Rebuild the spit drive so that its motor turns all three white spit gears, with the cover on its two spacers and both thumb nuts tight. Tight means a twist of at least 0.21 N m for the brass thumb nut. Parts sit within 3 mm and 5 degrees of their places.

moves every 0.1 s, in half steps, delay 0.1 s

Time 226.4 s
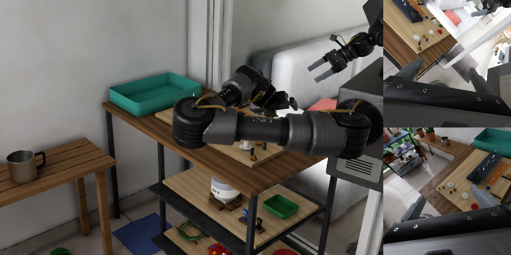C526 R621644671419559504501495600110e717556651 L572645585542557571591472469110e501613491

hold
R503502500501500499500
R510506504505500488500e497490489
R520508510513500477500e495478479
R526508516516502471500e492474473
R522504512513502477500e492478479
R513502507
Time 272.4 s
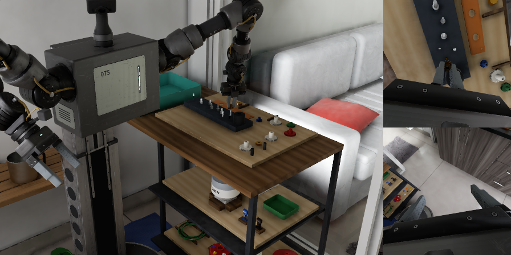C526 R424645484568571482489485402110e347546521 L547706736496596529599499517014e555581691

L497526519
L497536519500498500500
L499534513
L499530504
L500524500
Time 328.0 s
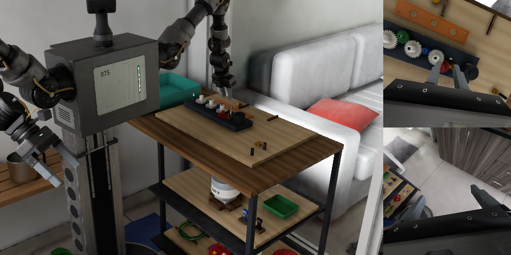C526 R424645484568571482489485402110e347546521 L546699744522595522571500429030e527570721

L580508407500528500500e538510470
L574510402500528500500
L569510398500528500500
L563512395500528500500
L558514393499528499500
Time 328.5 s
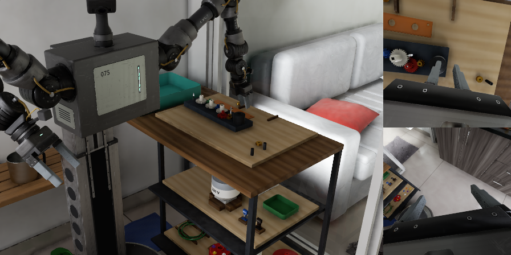C526 R424645484568571482489485402110e347546521 L565701722526595517552501415030e536572715

L552518390499528499500e539532476
L545520389500528500500e541536473
L539524386500528500500e545542471
L535528385500528500500e545548471
L526536391499526499500e547556470
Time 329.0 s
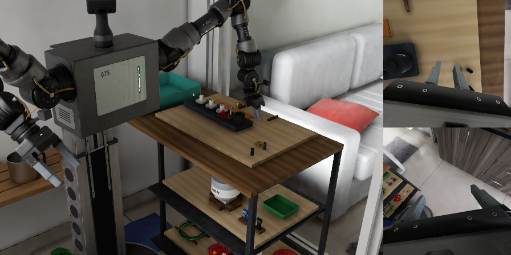C526 R424645484568571482489485402110e347546522 L577705695529595510531501405030e545580709

L521546400499526499500e547562467
L512546424497520500500
L505540456499514501500
L501528482
L500522494
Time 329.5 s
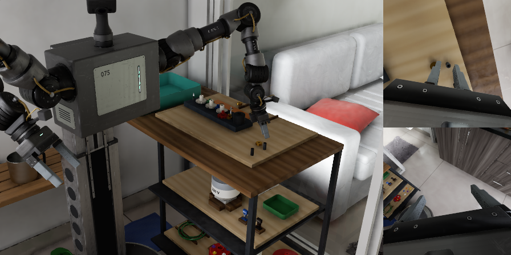C526 R424645484568571482489485402110e347546521 L581715675530595504513500401030e555593701

L500514500
hold
hold
hold
hold
L500512497
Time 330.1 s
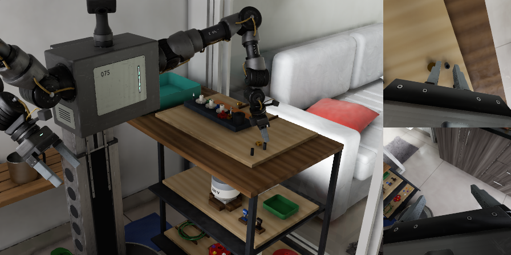C526 R424645484568571482489485402110e347546521 L581719674530595504512500401030e556596701

L500526497
L500534497
L500530497
L500518500
hold
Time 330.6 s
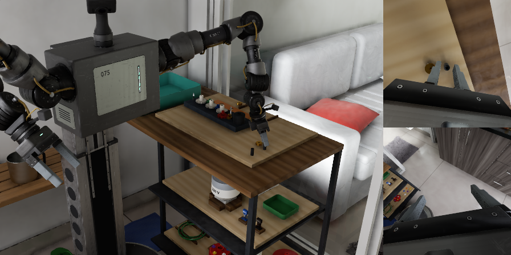C526 R424645484568571482489485402110e347546521 L581724673530595504512500401030e558601700

hold
L499500499500502500470
hold
hold
hold
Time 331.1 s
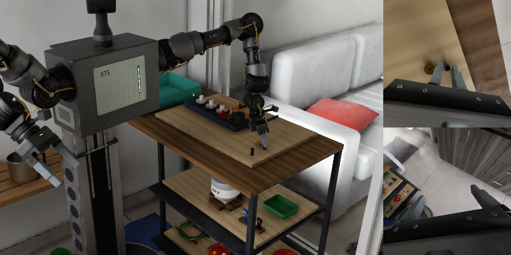C526 R424645484568571482489485402110e347546521 L581725673530595504511500401014e558602700

hold
hold
L500474500
L500448503500496500500
L498420520500484497500e474430511
L495412544501470499500
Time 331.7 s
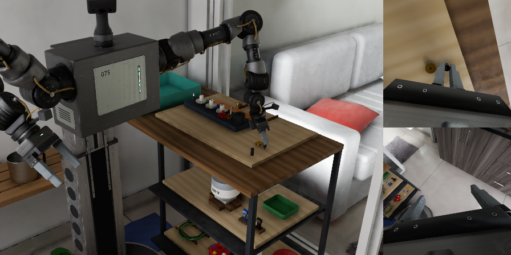C526 R424645484568571482489485402110e347546521 L581721674530595503512500401012e557599702

L490418570500460500500
L485432590501456501500
L479448606501456501500e452436526
L474458612501456501500e453442522
L467466610500458500500e454452523
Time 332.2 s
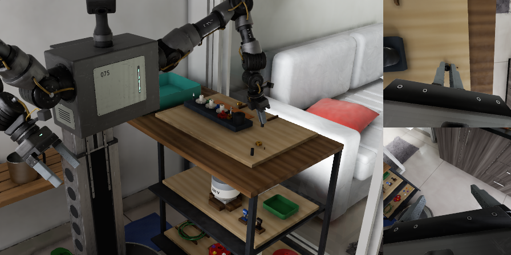C526 R424645484568571482489485402110e347546522 L578703690528595512541500409012e546581707

L461472608500458500500
L455478608500458500500
L451482607501456501500
L444486603501456501500
L439490602501456501500
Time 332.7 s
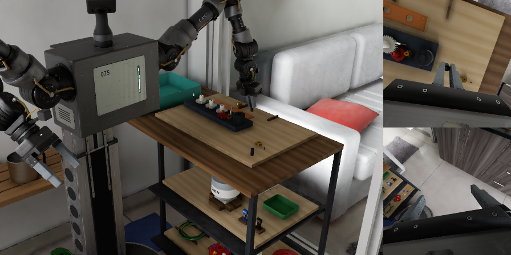C526 R424645484568571482489485402110e347546521 L569696716522595521571499429012e535571714

L432496598500458500500
L431500596500458500500e474492520
L435510592500460500500
L448520583501464501500
L467528557501474501500
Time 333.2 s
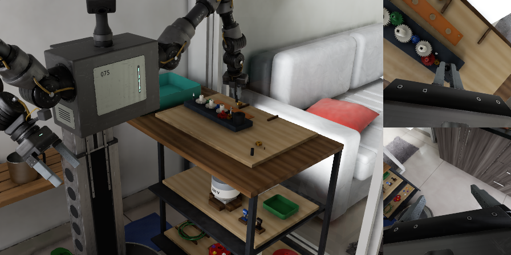C526 R424645484568571482489485402110e347546521 L553696740513595527591499459012e528568719

L484528532503484500500
L496526510
L499520501500498500500
hold
hold
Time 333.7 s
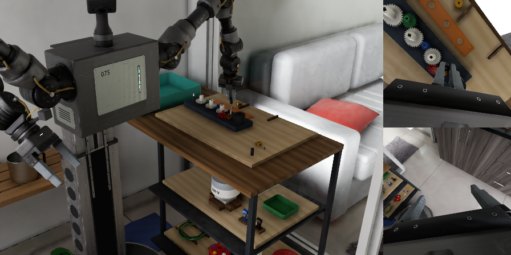C526 R424645484568571482489485402110e347546521 L549702748509595530596500471012e529574723

L500500500
hold
L500500500
L500504500
L500510497
L500516497
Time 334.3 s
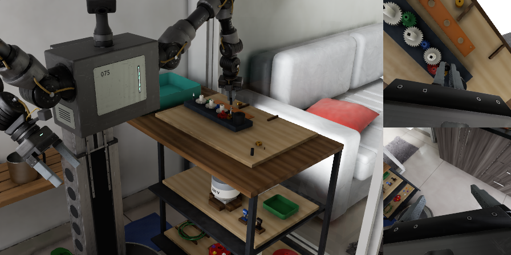C526 R424645484568571482489485402110e347546521 L549703748509595529596500471012e529575723

L501518499
L500520500
L500524500
L500528500
L500530500
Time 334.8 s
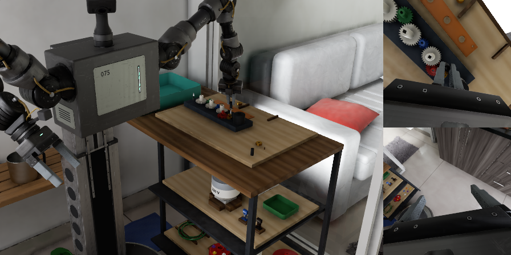C526 R424645484568571482489485402110e347546521 L549708748509595529596500471012e531579724

L500530500
L500532500
L500532500
L499530499
L500522500
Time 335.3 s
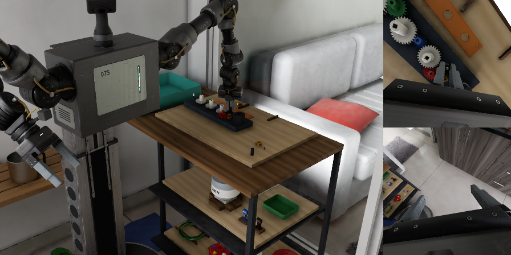C526 R424645484568571482489485402110e347546521 L549716748509595529596500471012e534586726

L500512500
hold
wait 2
L500502500500500500510
hold
hold
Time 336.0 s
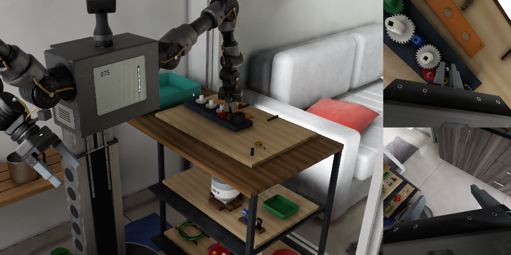C526 R424645484568571482489485402110e347546521 L549718748509595529596500471012e534589727

hold
L500496500
L500476500
L501454496500502500500
L506438481500514500500
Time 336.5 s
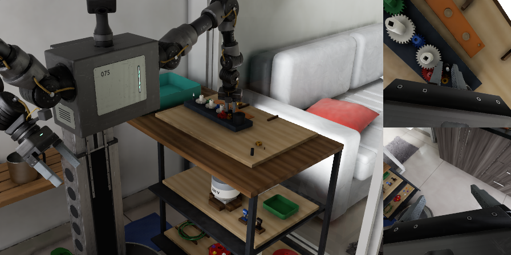C526 R424645484568571482489485402110e347546521 L549717748509595529596500471022e534588727

L510436460500528500504
L519446441500536500500
L528462428500538500508
L536478422500540500500
L540488420500540500500
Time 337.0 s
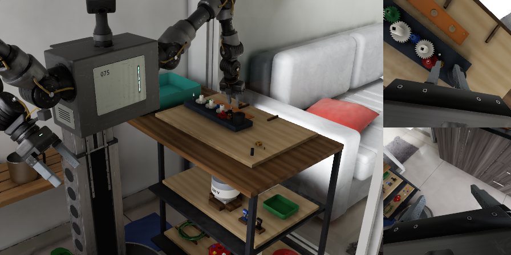C526 R423645484568571482489485402110e347546521 L552703738515595527587500451030e530575722

L539492419500540500500
L537496415500540500500
L533500414500540500500
L532504412500540500500
L527506411500540500500
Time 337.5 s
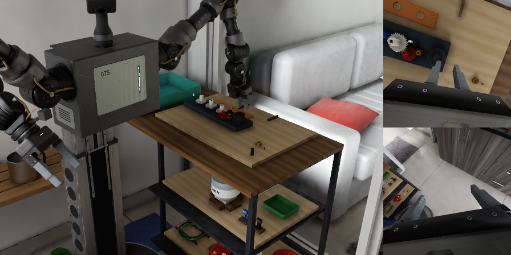C526 R424645484568571482489485402110e347546521 L561701718523595521566500425030e534575719

L524508411500542500500e526520486
L519508411500540500500
L517510410499540499500
L513512409497540500500
L507514409499540501500
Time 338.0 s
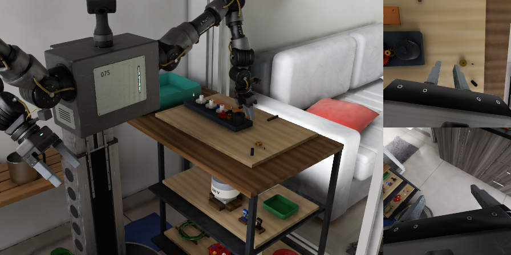C526 R424645484568571482489485402110e347546522 L567703696529595512537500407030e540581716

L505518409500540500500
L502520409500540500500
L498524411499540499500e533560487
L492528414500540500500
L490536425500538500500
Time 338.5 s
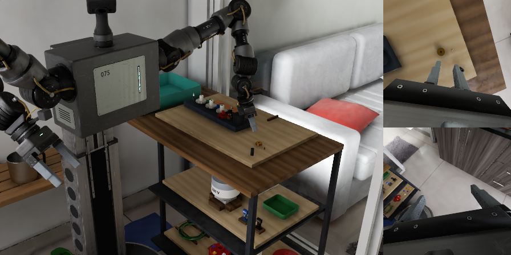C526 R424645484568571482489485402110e347546522 L568707674531595501504500400030e548593714

L492540438500534500500
L494538459499524499500
L496530480499512499500
L498524493
L500518497497502500500
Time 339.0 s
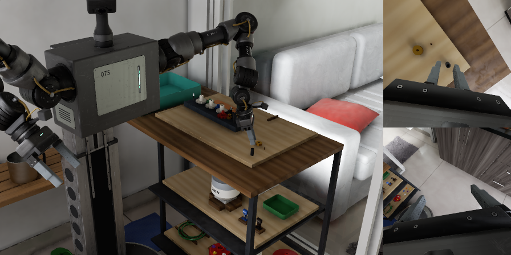C526 R424645484568571482489485402110e347546521 L566716662531595495480501402030e554605709

hold
hold
hold
hold
L500514497500502500500
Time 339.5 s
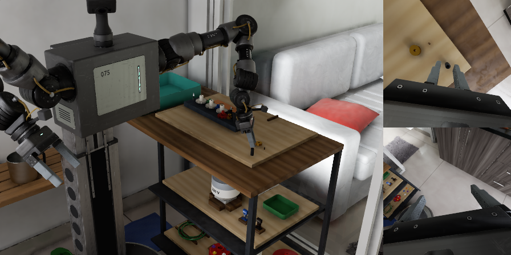C526 R424645484568571482489485402110e347546521 L566719661530595493479500402030e554607710

L498526496500506500500
L498534496500508500500
L500530494500508500500
L500518497
hold
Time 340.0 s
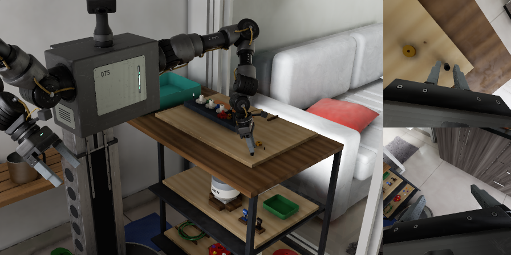C526 R424645484568571482489485402110e347546521 L566725660530595492475500403030e555611708

hold
L499500501500500500470
hold
hold
hold
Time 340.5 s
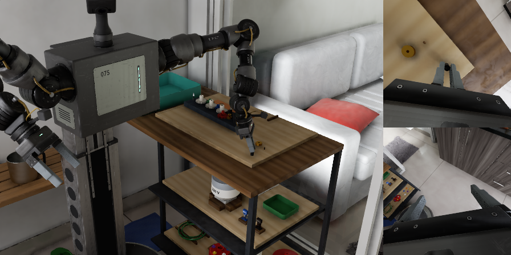C526 R424645484568571482489485402110e347546521 L566725660530595492474500403013e556611708

hold
hold
L501476499
L500450503500498500500
L502430521500484500500e481438515
L502428545500472500500e478416507
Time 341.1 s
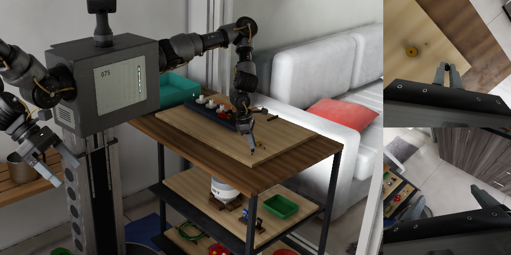C526 R424645484568571482489485402110e347546521 L566719661530595492475499403012e554609711

L506434571501462499500e469406510
L502446589501458501500e460412517
L500458603501456501500e457418515
L493466608500456500500
L486474607500456500500
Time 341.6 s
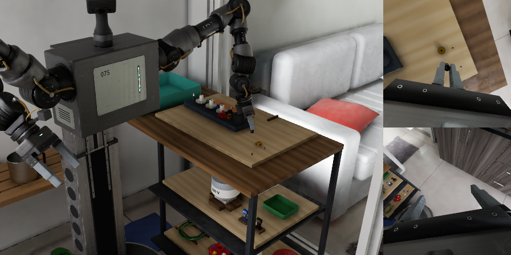C526 R424645484568571482489485402110e347546521 L566706680531595502508500400012e546589714

L479478606501458501500
L475480604501458501500
L469482605503458500500
L465484603501456499500
L459486601500456500500
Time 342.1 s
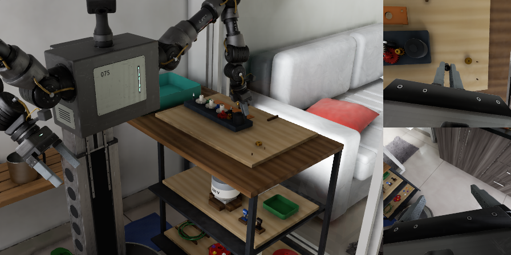C526 R424645484568571482489485402110e347546522 L561700705528595513543500410012e535576718

L453486598500456500500
L448486596501458501500
L442488593501458501500
L436490591500458500500
L433490588500456500500e471484511
